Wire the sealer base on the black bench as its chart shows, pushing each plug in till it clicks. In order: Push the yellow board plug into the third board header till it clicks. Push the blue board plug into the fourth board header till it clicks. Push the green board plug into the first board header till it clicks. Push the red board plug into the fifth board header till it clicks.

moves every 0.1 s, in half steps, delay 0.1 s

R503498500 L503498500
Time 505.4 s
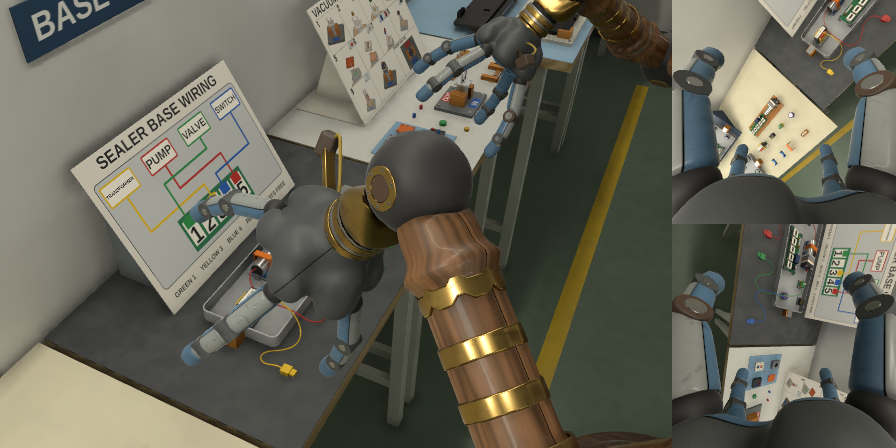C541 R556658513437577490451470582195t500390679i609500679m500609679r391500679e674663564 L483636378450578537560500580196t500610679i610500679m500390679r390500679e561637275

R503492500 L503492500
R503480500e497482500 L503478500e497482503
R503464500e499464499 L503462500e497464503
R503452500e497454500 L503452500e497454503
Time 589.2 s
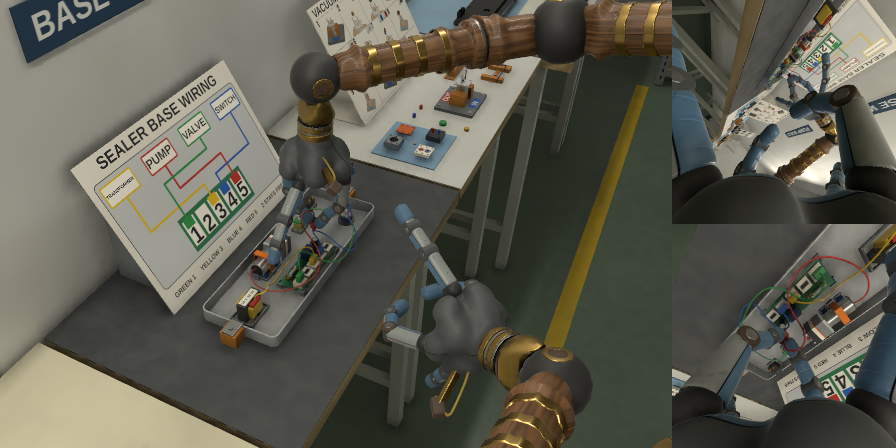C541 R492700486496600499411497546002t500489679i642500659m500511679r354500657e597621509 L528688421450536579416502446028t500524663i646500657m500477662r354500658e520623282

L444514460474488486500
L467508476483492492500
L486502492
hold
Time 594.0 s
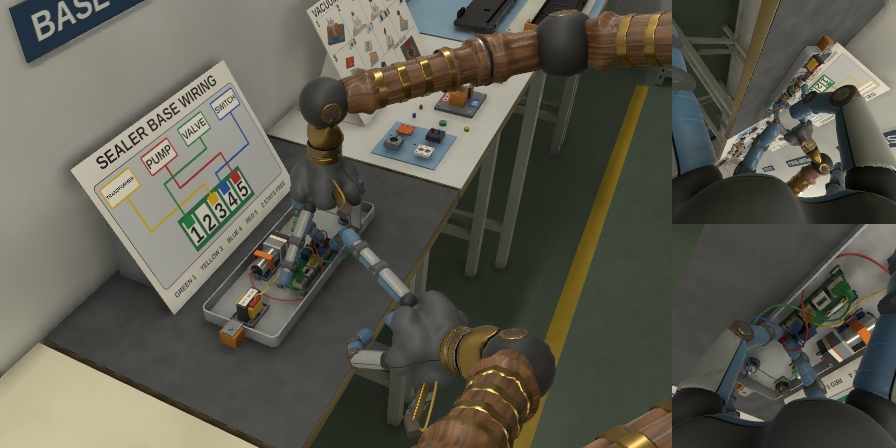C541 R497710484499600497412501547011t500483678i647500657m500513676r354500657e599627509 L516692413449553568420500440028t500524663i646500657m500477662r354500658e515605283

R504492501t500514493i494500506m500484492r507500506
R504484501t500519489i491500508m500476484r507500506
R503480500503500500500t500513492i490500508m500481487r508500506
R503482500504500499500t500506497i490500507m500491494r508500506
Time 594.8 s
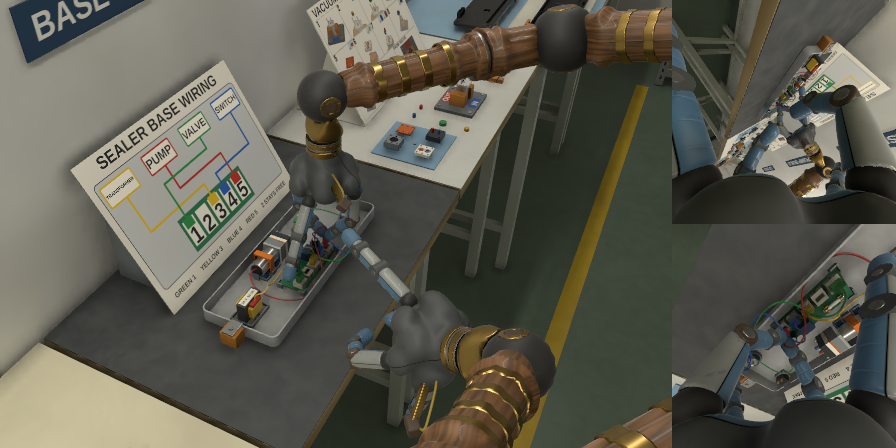C541 R498707484500600500412500547000t500491675i631500670m500507674r368500669e599624509 L516692413449553568420500440028t500524663i646500657m500477662r354500658e515605283

Rt500498501i502500499m500502501r507500504
Ri501500499m500502501r503500501
Rt500501500i503500497m500499500r496500497
R504500501i506500496m500498499r491500495
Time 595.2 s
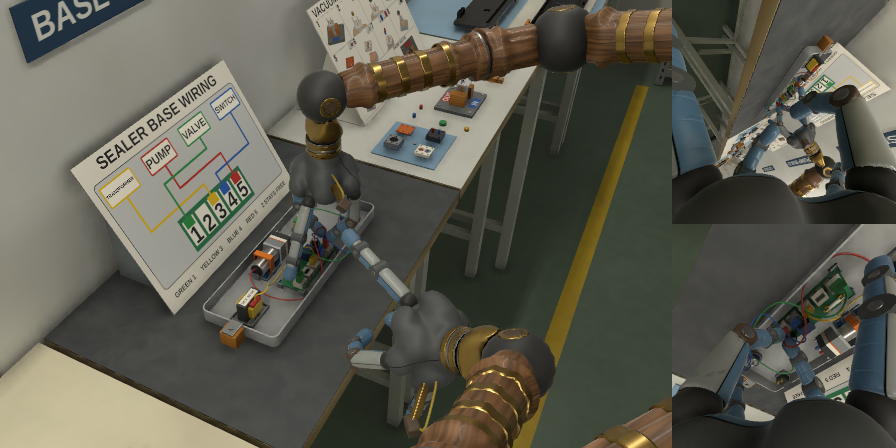C541 R497707484500600500412500547001t500489677i629500671m500509676r377500674e599624509 L516692413449553568420500440028t500524663i646500657m500477662r354500658e515605283

R504502501t500503499i505500496m500496498r491500495
R503504500t500502499i503500498m500498499r494500496
R503506500i502500498r496500497
R503508500
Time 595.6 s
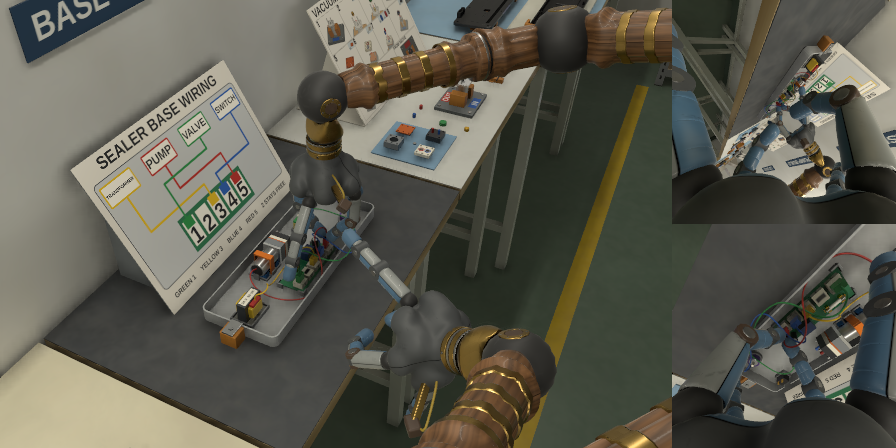C541 R498707484500600500412500547000t500490677i633500668m500509676r368500668e599625509 L516692413449553568420500440028t500524663i646500657m500477662r354500658e515605283

R503510500r497500498
R504514499
R504514499
hold
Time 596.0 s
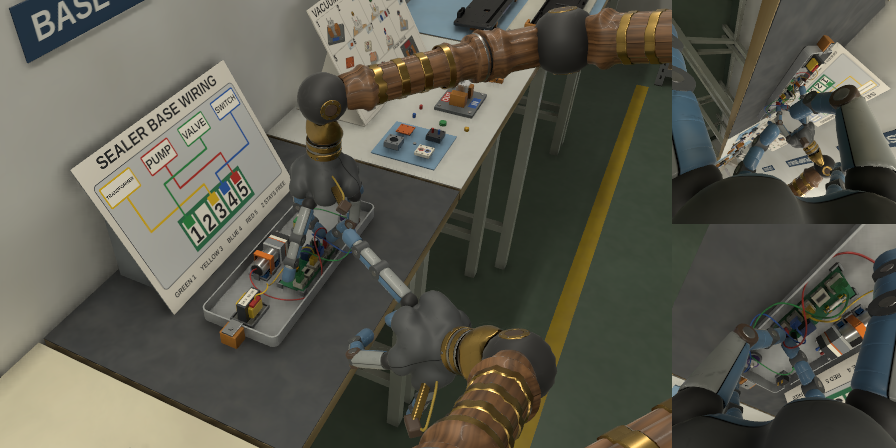C541 R498708484500600500412500547000t500490677i636500666m500508675r364500666e599625508 L517692413449553568420500440028t500524663i646500657m500477662r354500658e515605283

R503510500
hold
hold
R506502500t500501500i501500499m500499500r499500499
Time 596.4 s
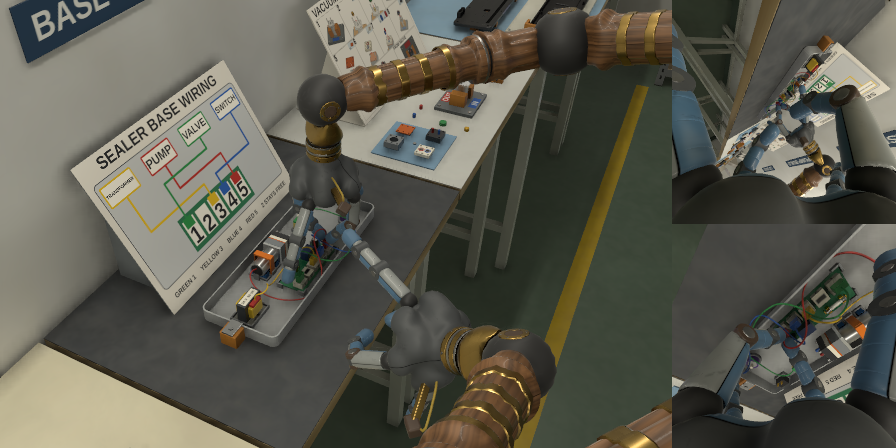C541 R497708484500600500412500547000t500490676i636500666m500508675r364500666e598625508 L516692413449553568420500440028t500524663i646500657m500477662r354500658e515605283

R506498500t500494501i504500497m500506502r496500497
R504498501t500486502i508500494m500516503r492500494
R503496500t500483502i509500493m500521503r491500493
R504484499t500486501
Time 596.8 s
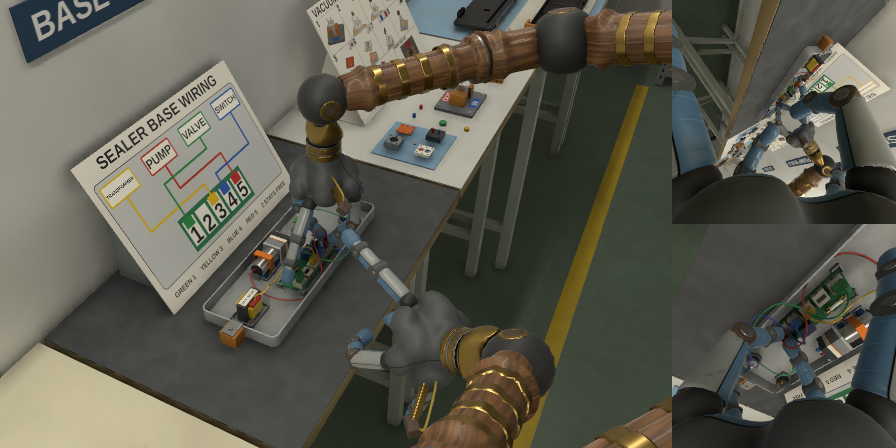C541 R498708484500600500412500547009t500484677i639500663m500513677r360500663e599625509 L516693413449553568420500440028t500524663i646500657m500477662r354500658e515605283

R504468499e494482503
R504450501t500497500e492472506
R503432500e493468507
R503416497e493462507
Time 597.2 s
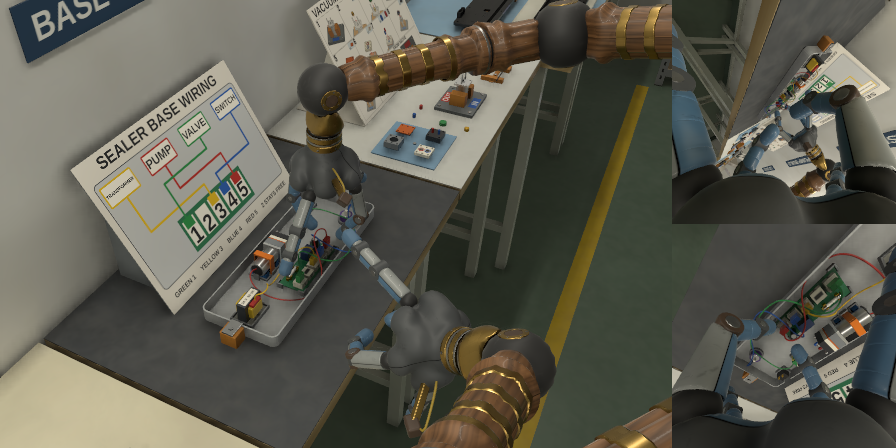C541 R498702484500600500412500547039t500471679i645500658m500529679r355500658e599622510 L516692413449553568420500440028t500524663i646500657m500477662r354500658e515605283

R506408491500500503500e497462511
R511412480506500511500e510466521
R515424467512500522500e524476529
R518428459515500528500e526480528
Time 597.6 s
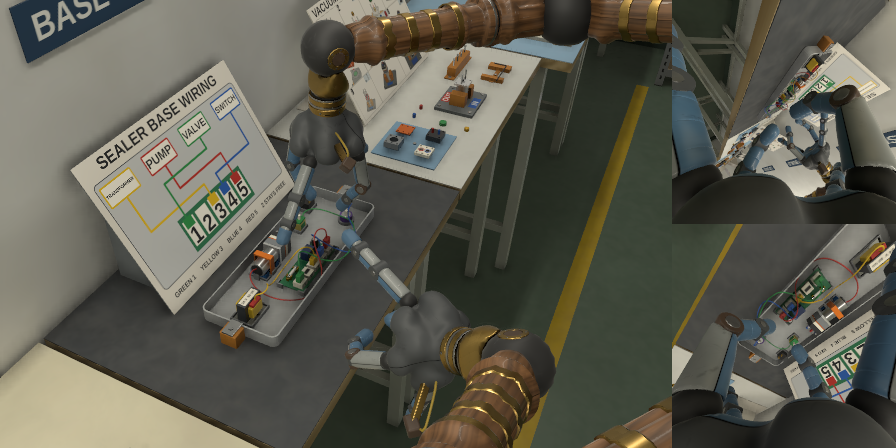C541 R498683482496600502412495547040t500470679i645500658m500530679r354500658e600614515 L516693413449553568420500440028t500524663i646500657m500477662r354500658e515605283

R519430454516500529500e520478522
R521432453516498529500
R519434454515498525500
R515450467512500520500
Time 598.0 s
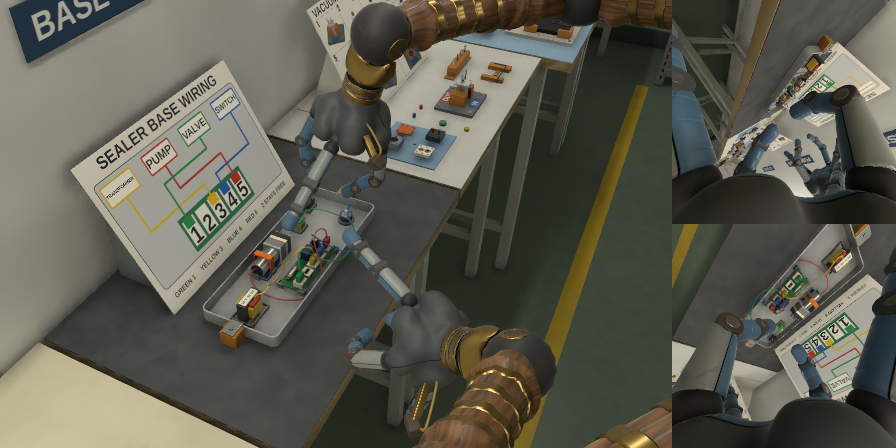C541 R501667472473595514416470544040t500470679i645500658m500530679r354500658e606609521 L516692413449553568420500440028t500524663i646500657m500477662r354500658e515605282

R510468479506500514500
R504484490
R503494497501500501500
hold
